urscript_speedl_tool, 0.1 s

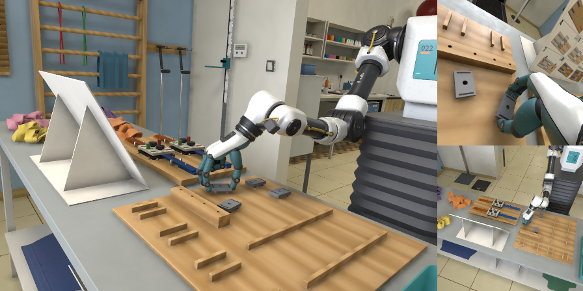R 24 287 751, 0 100 0, -98 0 -19, 45, tips 15 16 125, 24 76 126, 6 76 125, -9 40 59, -21 40 54. Base. Camera 315, 2 24 97, 100 -7 0

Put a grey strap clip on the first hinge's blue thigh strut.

speedl(in_tool([0.002, -0.006, -0.140, 0.00, 0.00, 0.00]), a=5)
rq_move(175)
set_thumb([0.000, 0.000, 0.000])
set_index([0.000, 0.000, 0.000])
set_middle([0.000, 0.000, 0.000])
set_ring([0.000, 0.000, 0.000])
set_little([0.000, 0.000, 0.000])
set_base([0.000, 0.000, 0.00])
